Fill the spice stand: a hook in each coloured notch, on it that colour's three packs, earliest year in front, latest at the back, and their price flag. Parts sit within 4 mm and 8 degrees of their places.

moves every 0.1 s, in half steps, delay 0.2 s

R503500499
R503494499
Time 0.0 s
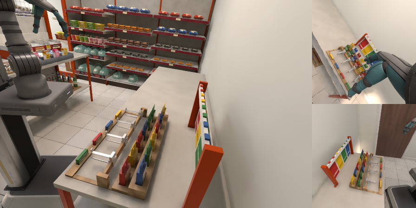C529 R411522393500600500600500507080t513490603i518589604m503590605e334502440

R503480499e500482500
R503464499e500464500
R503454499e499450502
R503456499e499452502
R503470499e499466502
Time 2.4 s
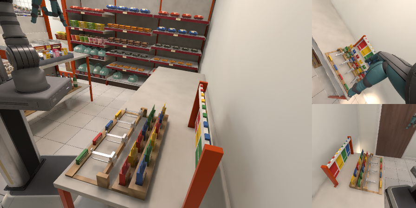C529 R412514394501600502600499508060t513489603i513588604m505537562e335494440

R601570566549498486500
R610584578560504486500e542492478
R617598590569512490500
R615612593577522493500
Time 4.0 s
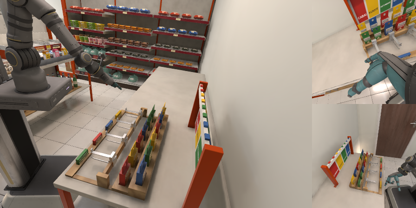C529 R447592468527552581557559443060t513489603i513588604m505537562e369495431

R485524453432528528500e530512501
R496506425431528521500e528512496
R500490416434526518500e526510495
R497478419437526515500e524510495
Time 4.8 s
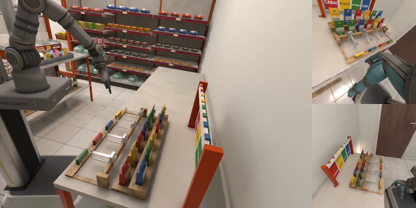C529 R440597459522593528520524405060t513489603i513588604m505537562e377498431

R492470462469514507500e514506497
R493476471476512505500e512506498
R495482481485508505500
hold
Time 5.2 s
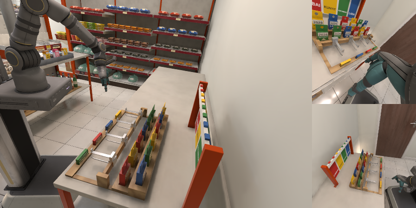C529 R438593451519598507510505401060t513489603i513588604m505537562e379499430

hold
hold
hold
hold
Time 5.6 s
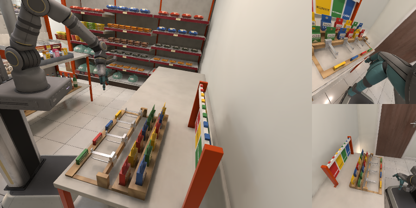C529 R438591449517598502507500400060t513489603i513588604m505537562e379499430

B506502494
B518505482
B532510468
B545513456
B554515447
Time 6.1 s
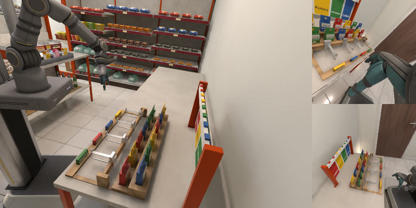C529 R442590447518598501504500400060t513489603i513588604m505537562e386499430

B559515442
B558515442
B553515447
B544513456
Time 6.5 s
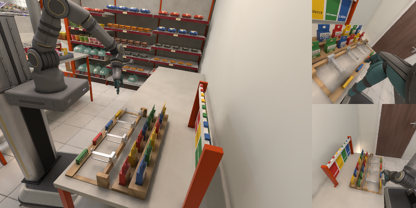C529 R466591438517598498489500401060t513489603i513588604m505537562e408499429

B532509468
B517505482
hold
hold
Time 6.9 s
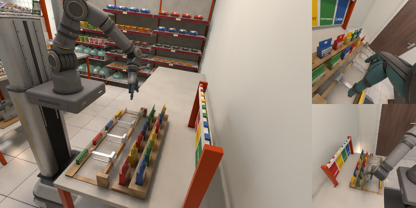C529 R483591428517599496477500403060t513489603i513588604m505537562e422499427

hold
hold
Ri500499500
R503506499499500493500t500506501i500494501
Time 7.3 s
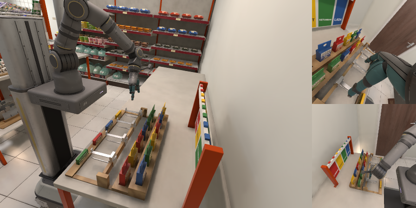C529 R483591427517598496477500403060t513489603i513588604m505537562e421499427

R502514501496500483500t500511501i500489501
R504524502494500472500t500512501i500490500
R506532502491500464500t500513500
R507538503492500458500t500512500i500493499
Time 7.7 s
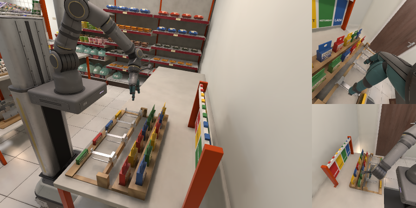C529 R483592428521598495477500403047t513497604i513578607m505537562e421499428

R508542506491500455500t500503500i500499500
R508544506491500453500t500512499i500488499m500500498
R508546506490500450500t500503500i500497500m499500500
R508546506490500450500t500503500i500497500m500500501
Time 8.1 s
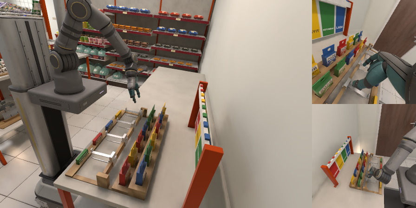C529 R485598428542590490477500403034t513508605i513571606m505537562e425500429

R508546506490500450500m500500501
R508544506491500453500
R509542504492500456500
R507534503494500463500
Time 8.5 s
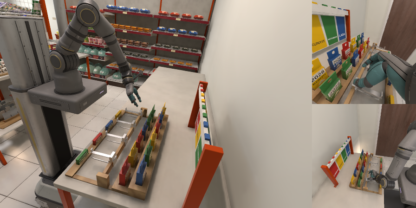C529 R487604429563576484476499403027t513512605i513567606m505537563e434506431

R506526502495498470500
hold
hold
R500502500500500496500
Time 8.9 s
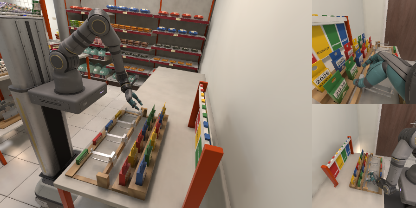C529 R489609429577561482477500403027t513512605i513567606m505537562e441513433

hold
hold
hold
R501516498
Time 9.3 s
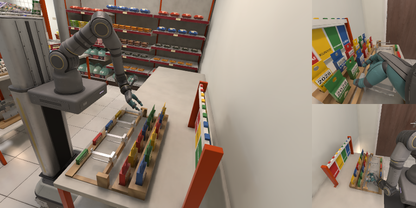C529 R489610429579559482477500403027t513512605i513567606m505537562e442514434

R503532497
R503542497
R503540497t500503500i500497500
R501530498t500509500i500491500
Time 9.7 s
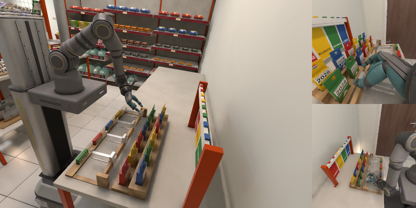C529 R489613429579559482477500403027t513512605i513567606m505537562e444517434

R501518498t500503500i500495500
Rt500507499i500494499m500500499
Rt500501500i500497500m501500500
Rt500504500i500495500m500500501
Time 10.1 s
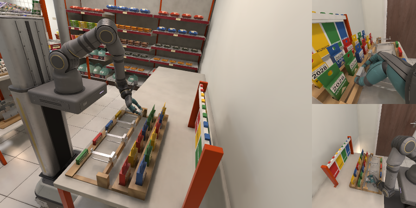C529 R489617429579559482477500403019t513517604i513561606m505537562e447520434

Rt500501500i500499500m500500501
Rt501507498i501493498m500500499
Rt501514497i502487496m500500497
Rt501517496i502484495
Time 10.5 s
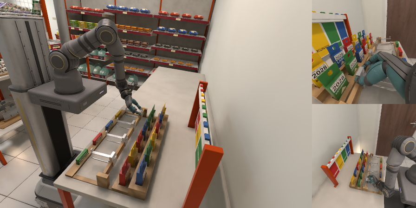C529 R489617429579559482477500403016t513519604i513559605m505537563e447520434

Rt501516496m500500497
Rt501517495i502483495m500500497
hold
Rm500500497
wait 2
Rt501516496m500500498
hold
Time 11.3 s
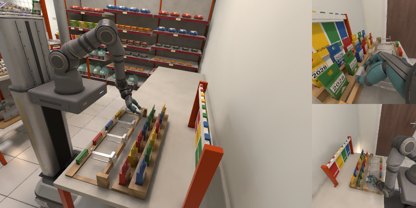C529 R489617429579559482477500403014t513521604i514558605m505537556e447520434

R499498497
Rm500501498
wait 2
R501480498
R501460498
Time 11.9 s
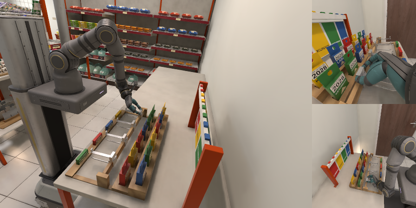C529 R489617429579559482477500403015t513520604i514557605m505538553e447520434

R501434498
R503416499e442436489
R512396496
R525382493
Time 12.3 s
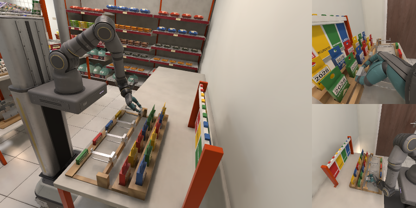C529 R489611429579559482477500403015t513520604i514557605m505538553e441513434

R544374488t503517495
R562376487
R581384482
R595396479
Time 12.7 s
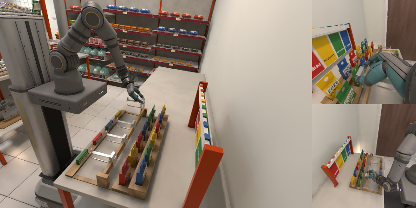C529 R494593428579559482477500403014t513520604i514557605m505538553e428502433

R608406475
R615414474
R620418472
R620420472
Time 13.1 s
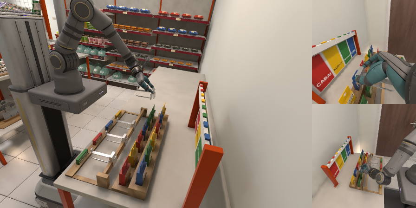C529 R508577425579559482477500403014t514520604i514557605m505538553e424500432

R621420470
R620422472
R622424473
R622430473
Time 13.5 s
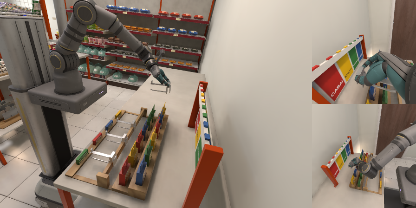C529 R527565420578559482477501403014t514520604i514557605m505538553e430504430

R620448472
R613466473
R592484476498500499500
R572494482
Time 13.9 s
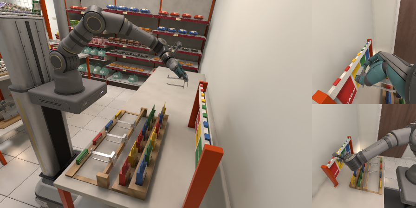C529 R545555416578559482477501403014t514520604i514557605m505538553e441514429

R543500490
R522502494
hold
hold
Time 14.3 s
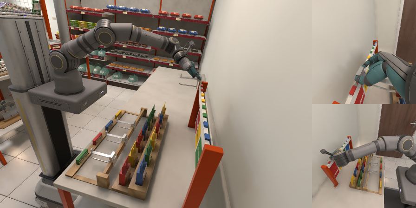C529 R556554413578559481477500403014t514521604i514557605m505538553e448522431

R501500498
hold
hold
R507498499499500502500
R512498496500502506500
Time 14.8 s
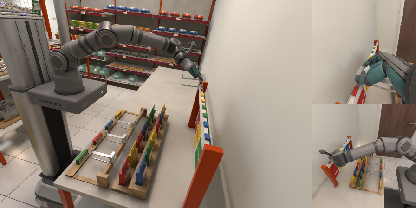C529 R557554413579559481477500403014t514521604i514557605m505538553e448523431

R519498497499502508500
R519502497499502508500
R512508496
R505516498
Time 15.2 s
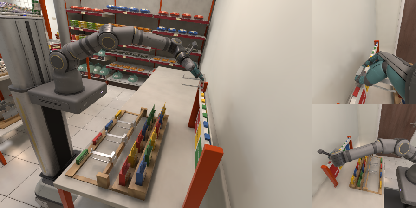C529 R559554413577561481476499403014t514521604i514557605m505538553e451527433

R501526498
R498532499
R498536499
R498536499
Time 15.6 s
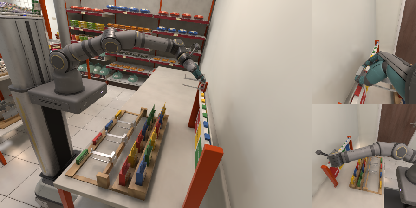C529 R560557412576562480476498403014t514521604i514557605m505538553e452529434

R498526499
hold
hold
hold
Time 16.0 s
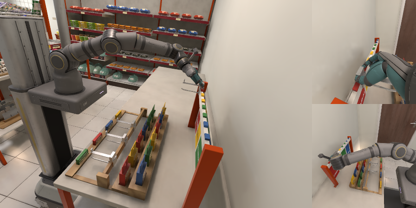C529 R560562412576562480476498403014t514521604i514557605m505538553e452530433

hold
R498500499t500513497i501487497
Rt500504499i500496499
Rt500499500i500501500
R499500497t500498500
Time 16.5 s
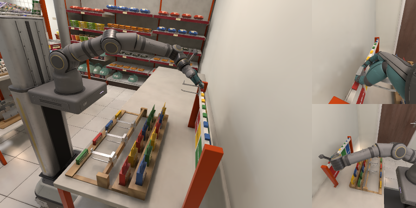C529 R560562412576562480476498403014t514521604i513558605m505538553e452530433

Rt500498500i500501500
Rt500498500i500502500
Rt500494500i500506500m500500501
Rt500494500i500506500m500499505
Ri500505500m500500505
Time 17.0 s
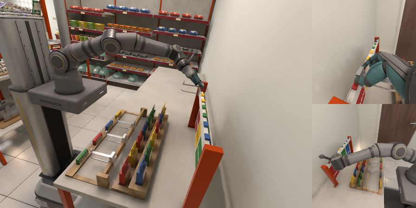C529 R560562412576562480476498403020t514517604i513562605m505538553e452530433

Rt499497500m500500505
Rm500500505
Ri499501500
R498496499
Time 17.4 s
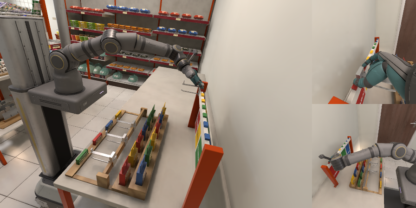C529 R560562412576562480476498403027t513512604i513566605m505537559e452530433

R489478500502500496500m500500501
R474460500501498492500m500500501
R438454498
R400464495503498493500
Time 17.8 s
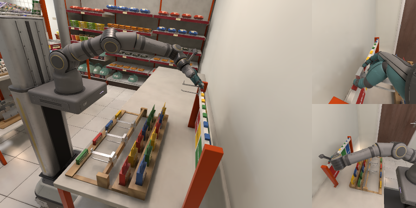C529 R559560413577561480476499403028t513512604i512567605m505537562e451527432

R369486493
R351508488501500498500
R347532482
R350550475e400428495
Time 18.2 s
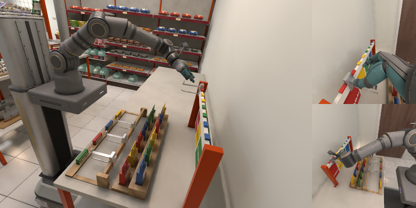C529 R542556413579558482477500403028t513512604i512567605m505537562e437509428

R357568469
R363580465
R370588463
R373590462
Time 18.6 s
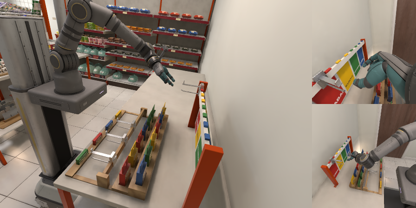C529 R520565409579558482477500403028t513512604i512567605m505537562e422499428

R375594461
R379598463
R389608471
R401616478
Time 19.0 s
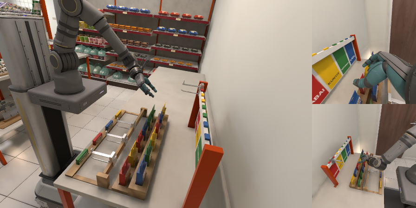C529 R500579404579558481477500403028t513512604i512567605m505537562e416496429

R418626488
R435626495
R454610501
R469584502
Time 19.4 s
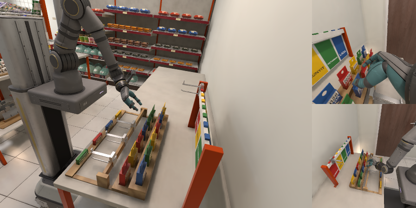C529 R486598402579559481477500403028t513512604i512567605m505537562e424501424

R481552503
hold
hold
hold
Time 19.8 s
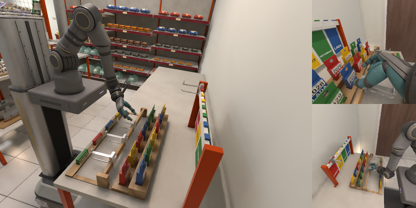C529 R482608402579559481477500403028t513512604i512567605m505537562e433509420

R501500498
hold
R501502498
R503518499e516518487
R504536500
R507546499
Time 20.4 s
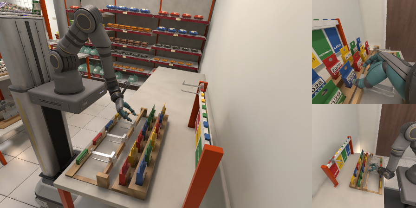C529 R482609402579559481477500403028t513512604i512567605m505537562e434510420

R507546499t500503500i500497500
R504534500t500509500i500491500
R502522501t500504500i500495500
Rt500506499i501494499m500500499
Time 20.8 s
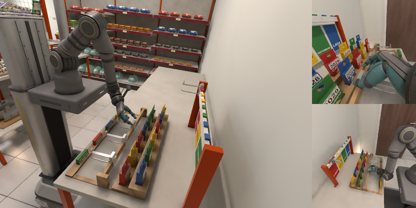C529 R483615402579559481477500403026t513513604i512566605m505537562e440516417

Rt500501500i500497500m499500500
Rt500503500i500495500
Ri500501500m500500501
Rt500501501
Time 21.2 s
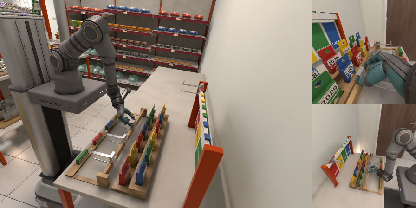C529 R483617402579559481477500403017t513518604i513559606m505537562e441517417

Rt500505499i501492498m500500499
Rt501512497i502485496m500500497
Rt501517495i502481495
Rm500500497
Rm500500497
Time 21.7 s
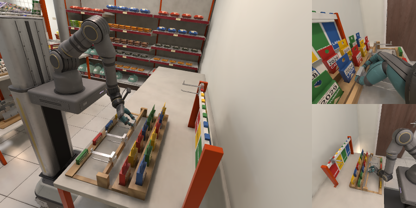C529 R483617402579559481477500403014t513520604i513557605m505537560e441517417

hold
Rm500500497
R499500497
hold
R499496497m500500498
R499480497
R499458497
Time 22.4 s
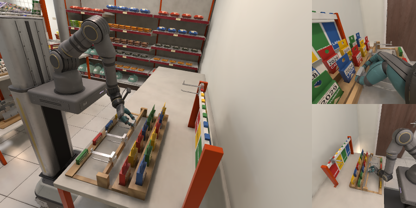C529 R483617402579559481477500403014t513520604i513557605m505537556e441517417

R498434499m500501498
R501418498
R510398498
R525382493
